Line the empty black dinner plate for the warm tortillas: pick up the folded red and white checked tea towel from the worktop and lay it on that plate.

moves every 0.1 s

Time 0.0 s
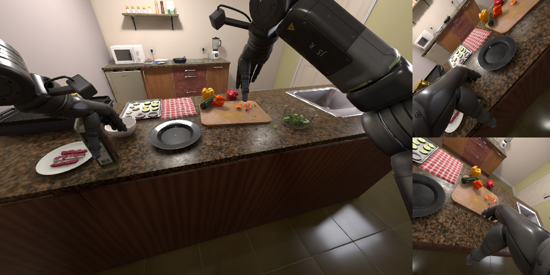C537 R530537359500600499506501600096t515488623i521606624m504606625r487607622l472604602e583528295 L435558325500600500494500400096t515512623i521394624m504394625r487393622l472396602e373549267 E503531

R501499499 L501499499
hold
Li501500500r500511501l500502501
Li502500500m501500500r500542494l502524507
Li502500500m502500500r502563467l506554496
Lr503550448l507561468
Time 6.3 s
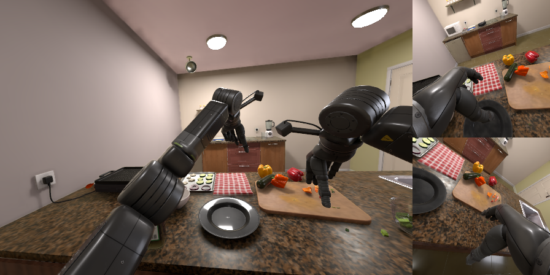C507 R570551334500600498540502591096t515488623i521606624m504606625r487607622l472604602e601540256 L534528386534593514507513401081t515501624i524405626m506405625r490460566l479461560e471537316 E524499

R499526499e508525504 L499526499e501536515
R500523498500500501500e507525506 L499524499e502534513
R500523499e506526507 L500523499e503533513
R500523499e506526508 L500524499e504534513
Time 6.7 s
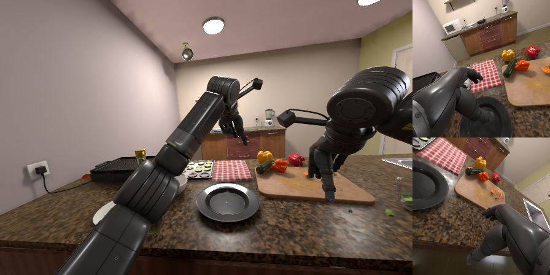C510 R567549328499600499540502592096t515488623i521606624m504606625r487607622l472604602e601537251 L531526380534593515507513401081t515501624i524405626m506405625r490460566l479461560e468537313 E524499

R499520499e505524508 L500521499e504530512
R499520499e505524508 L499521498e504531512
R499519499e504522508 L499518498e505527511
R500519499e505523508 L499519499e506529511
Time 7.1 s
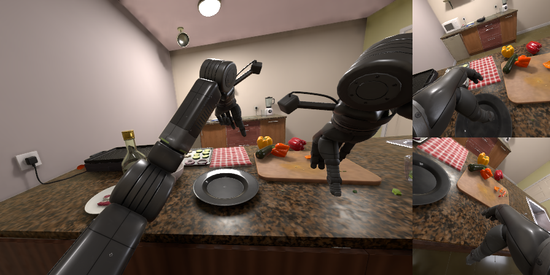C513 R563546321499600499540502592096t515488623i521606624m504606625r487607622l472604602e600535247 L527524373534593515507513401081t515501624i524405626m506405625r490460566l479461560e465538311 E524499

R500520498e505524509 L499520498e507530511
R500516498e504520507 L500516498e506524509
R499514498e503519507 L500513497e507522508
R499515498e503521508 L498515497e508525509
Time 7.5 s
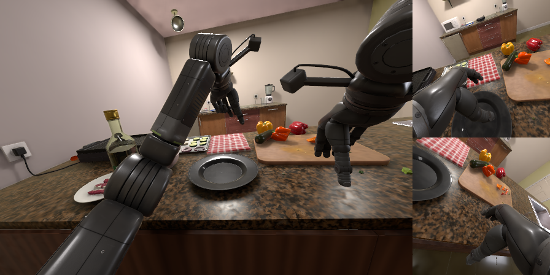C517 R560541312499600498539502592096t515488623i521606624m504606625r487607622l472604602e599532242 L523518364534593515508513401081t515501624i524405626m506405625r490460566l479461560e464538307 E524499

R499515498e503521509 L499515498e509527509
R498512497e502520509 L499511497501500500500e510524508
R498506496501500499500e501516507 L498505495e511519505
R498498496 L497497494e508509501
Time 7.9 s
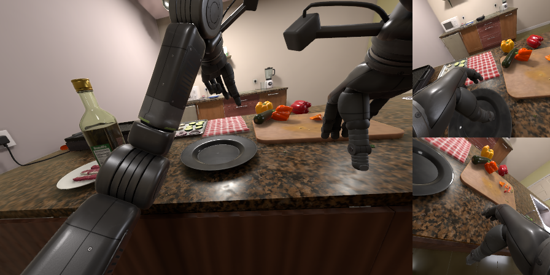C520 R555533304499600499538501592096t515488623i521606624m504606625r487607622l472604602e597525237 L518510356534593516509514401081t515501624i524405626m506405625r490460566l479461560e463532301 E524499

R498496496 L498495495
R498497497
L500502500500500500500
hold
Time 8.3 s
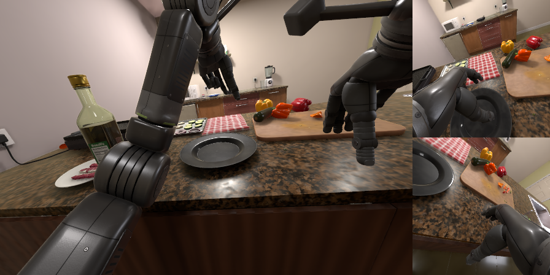C520 R555531304500600500538500592096t515488623i521606624m504606625r487607622l472604602e597524237 L518508354534593517509514401081t515501624i524405626m506405625r490460566l479461560e464532301 E524499

L500502501
Le498500501
Le488496501
Le482489501
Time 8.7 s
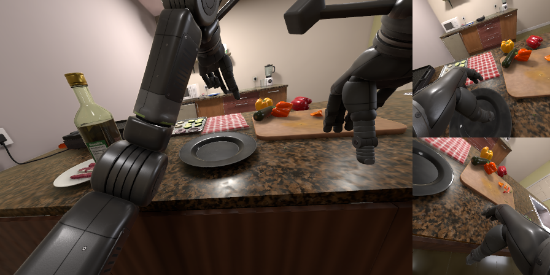C520 R555531304500600499538501592096t515488623i521606624m504606625r487607622l472604602e596524237 L518509354534593516509514401081t515501624i524405626m506405625r490460566l479461560e462531301 E524499

Le480487500
Re500501501 Le481487498
Le481485496
Le483483495
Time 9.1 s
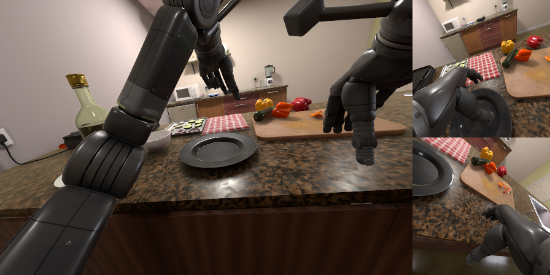C520 R555531304500600499538501592096t515488623i521606624m504606625r487607622l472604602e596524237 L518509354534593517509514401081t515501624i524405626m506405625r490460566l479461560e454525300 E524499

Le485484494
Le486483492
Le487483491
Le488483490
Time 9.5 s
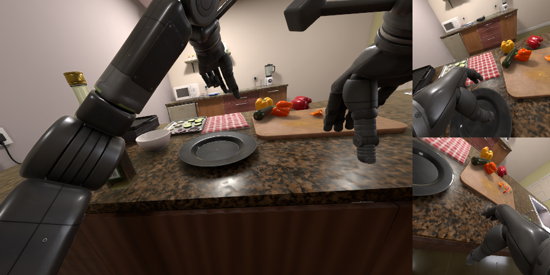C521 R555531303500600499538501592096t515488623i521606624m504606625r487607622l472604602e596524237 L518508354534593517509514401081t515501624i524405626m506405625r490460566l479461560e447517296 E524499

Le491482489
Le492482488
Le494483487
Le496482486
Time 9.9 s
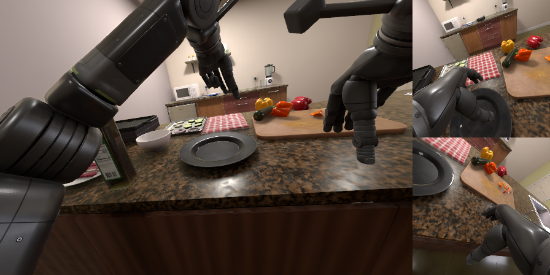C521 R555531303500600499538501592096t515488623i521606624m504606625r487607622l472604602e596524237 L518508354534593517509514401081t515501624i524405626m506405625r490460566l479461560e442507290 E524499

Le498483486
Le499482485
Le501483484
Le503484483
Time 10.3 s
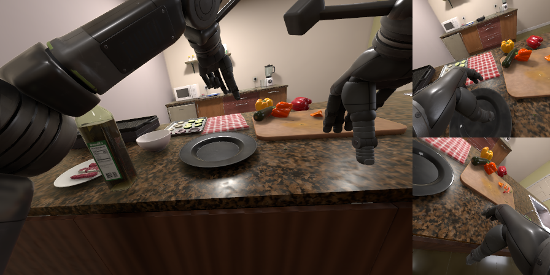C520 R555531304500600499538501592096t515488623i521606624m504606625r487607622l472604602e597524237 L518508354534592516509514401081t515501624i524405626m506405625r490460566l479461560e441502285 E524499

Le505485483
Le506486484
L499498499
hold
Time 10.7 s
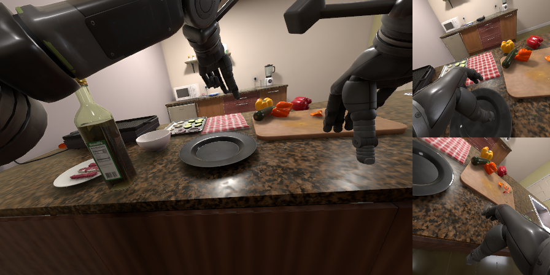C520 R555531304500600499538501592096t515488623i521606624m504606625r487607622l472604602e596524237 L518508354534592517509514401081t515501624i524405626m506405625r490460566l479461560e442496278 E524499

hold
hold
hold
L499500499
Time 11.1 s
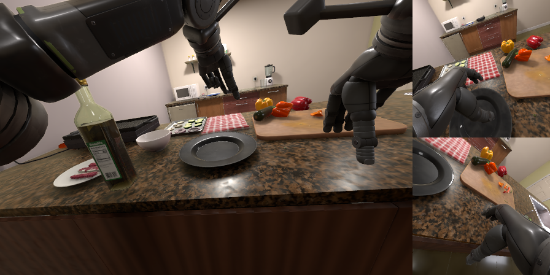C520 R555531304500600499538501592096t515488623i521606624m504606625r487607622l472604602e596524237 L518508354534593517509514401081t515501624i524405626m506405625r490460566l479461560e442496278 E524499

L499503502500499499500
L498508508500497498500
L497516518501495496500e498512514
L496523526502493494500e495520522
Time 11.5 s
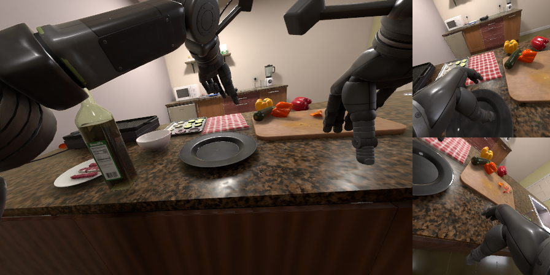C520 R555531304500600499538501592096t515488623i521606624m504606625r487607622l472604602e596524237 L517513360537591519514515402081t515501624i524405626m506405625r490460566l479461560e442498281 E524499

L495529533502491492500e495528528
L494533537502490491500e496532529
L494534538502490491500e499529525
L494533537502490491500
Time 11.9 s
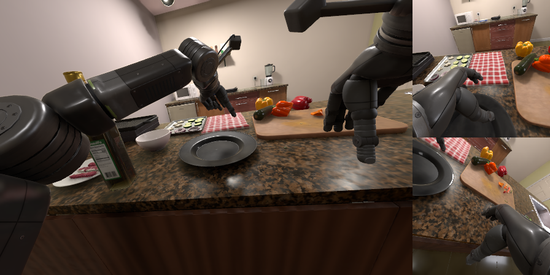C521 R555531303500600499538501592096t515488623i521606624m504606625r487607622l472604602e596524237 L515527375544585527530514406081t515501624i524405626m506405625r490460566l479461560e439509291 E524499

L495530534502490492500
L496527529502492493500
L497519522502494495500
L497512513501496497500
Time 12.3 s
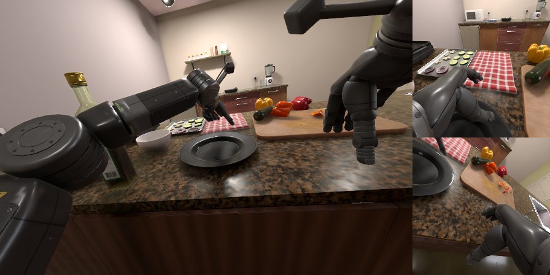C521 R555531303500600499538501592096t515488623i521606624m504606625r487607622l472604602e596524237 L514537387549581533540513409081t515501624i524405626m506405625r490460566l479461560e441516296 E524499

L499504505
hold
hold
hold
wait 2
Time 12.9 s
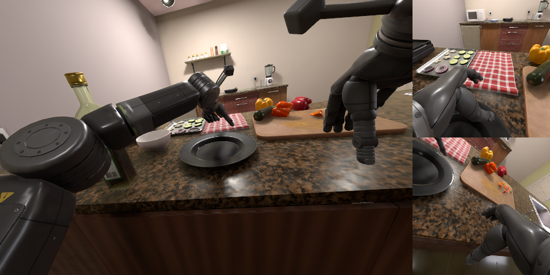C520 R555531303500600499538501592096t515488623i521606624m504606625r487607622l472604602e596524237 L514538388549580534541513410081t515501624i524405626m506405625r490460566l479461560e442517297 E524499

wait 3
L500500503
L500504508
L501509517
L500513525
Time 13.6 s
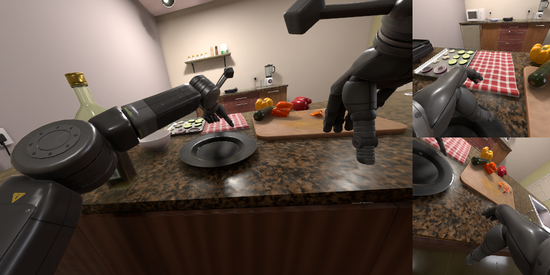C520 R555531303500600499538501592096t515488623i521606624m504606625r487607622l472604602e597524237 L514540392549580534541513410081t515501624i524405626m506405625r490460566l479461560e444520298 E524499

L500515530
L500516530501499499500
L501516525
L500516519
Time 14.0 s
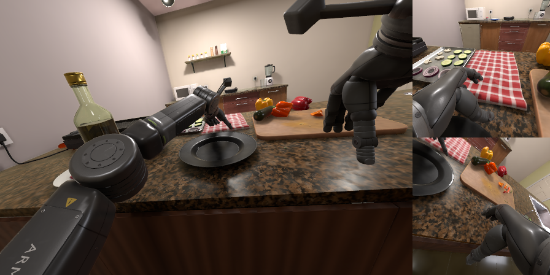C521 R555531303500600499538501592096t515488623i521606624m504606625r487607622l472604602e596524237 L514547404549580534542513410081t515501624i524405626m506405625r490460566l479461560e456529301 E524499

L500515511
L500514505
L499511501
L499509500
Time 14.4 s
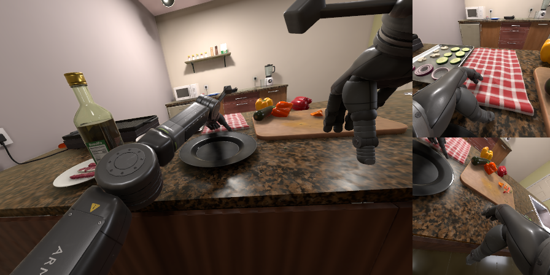C520 R555531303500600499538501592096t515488623i521606624m504606625r487607622l472604602e596524237 L514552409549580535542513410082t516501624i524405626m506405625r490460566l479461560e460534302 E524499

L500507499
L501506499500500501500t497499501
Lt496499501
Lt494499501
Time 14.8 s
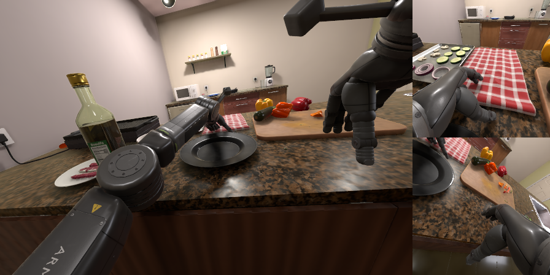C520 R555531304500600499538501592096t515488623i521606624m504606625r487607622l472604602e597524237 L514553409550580534542512410082t519502625i524405626m506405625r490460566l479461560e461535303 E524499

Lt493499500
Lt495497500i500503500m500505500
Lt496498499
Lt496497499i500503499m500505500
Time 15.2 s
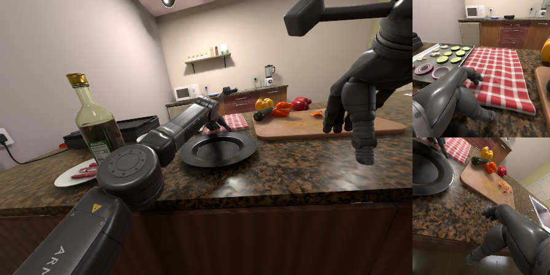C520 R555531304500600499538501592096t515488623i521606624m504606625r487607622l472604602e597524237 L514553409550580534542512410078t519501624i524408626m506409625r490460566l479461560e461535303 E524499

Lt496496500i500503500m500505500
Lt496493500i500504500m501505500
Li500506500m501505500
Lt496493500m500505500
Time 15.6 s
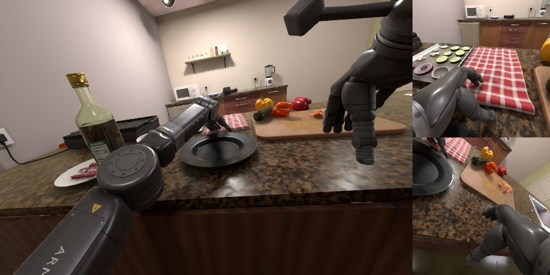C520 R555531304500600499538501592096t515488623i521606624m504606625r487607622l472604602e597524237 L514553409550580534542512410070t519500624i524414625m507415625r490460566l479461560e461535303 E524499

Lt496492500i500505500m500505500
Li500505500m500505500
Lt496492501i500505500m500505500
Lt496492501i500505500m500505500
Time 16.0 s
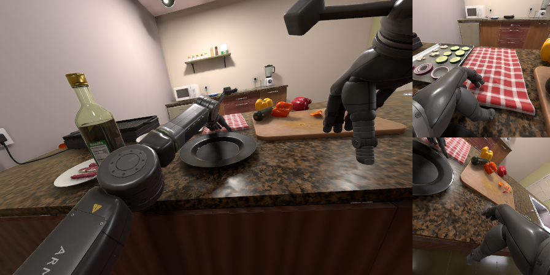C520 R555531304500600499538501592096t515488623i521606624m504606625r487607622l472604602e596524237 L514553409550580534542512410062t520497624i524420625m507419625r490460566l479461560e461535303 E524499

Li500505500m500505500
Lt495494500i500505500m500505500
Li500505500m499506500
Lt495495500i500505500m499506500
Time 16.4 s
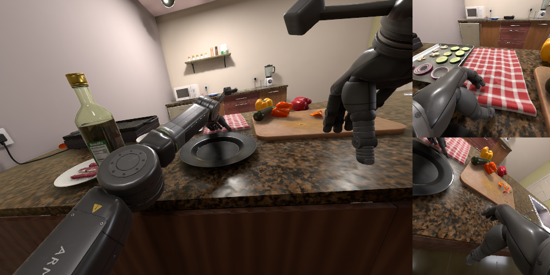C520 R555531304500600499538501592096t515488623i521606624m504606625r487607622l472604602e596524237 L514553409550580534542513410054t520494625i524426625m507423626r490460566l479461560e461535303 E524499

Lt495494500i500505500m499506500
Li500505500m500506500
Lt496494500i500505500m500506499
Lt496494500i500505500m499507499
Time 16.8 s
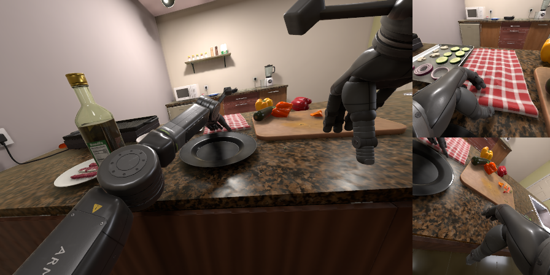C520 R555531304500600499538501592096t515488623i521606624m504606625r487607622l472604602e596524237 L515553409549580535542513410047t519491625i524432625m507427626r490460566l479461560e461535303 E524499

Lt496494500i500505500m499507499
L499505499t496494500i500505500
Lt496494500i500505500m499501500
Lt496494500i500505500
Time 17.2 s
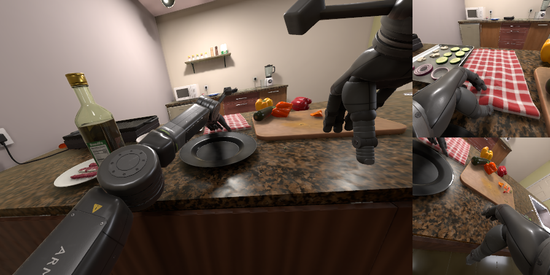C520 R555531304500600499538501592096t515488623i521606624m504606625r487607622l472604602e596524237 L515553409549580535542513410038t519487625i524438625m507429626r490460566l479461560e461535303 E524499

Lt496493500i500505500
Lt497493500i500505500
Lt497492500i500506500m500501500
Lt497492500i500506500
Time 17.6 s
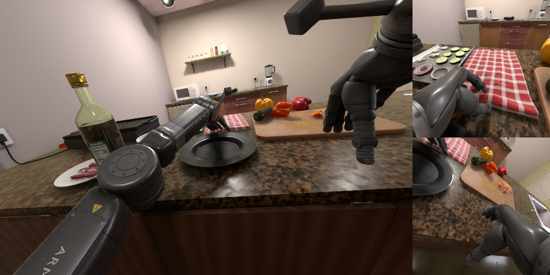C520 R555531304500600499538501592096t515488623i521606624m504606625r487607622l472604602e596524237 L515553409549580535542514410029t518481625i524445626m507429625r490460566l479461560e461535303 E524499

Lt497492499i500506500
Lt497492499i500506499
Lt497492499i500506498
hold
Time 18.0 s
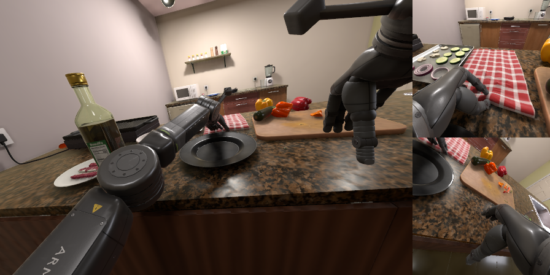C520 R555531304500600499538501592096t515488623i521606624m504606625r487607622l472604602e596524237 L514553409549580535542514410017t517473625i524452625m507429625r490460566l479461560e461535303 E524499

Lt498494500
Lt499495500
Lt499494500
Lt499493499
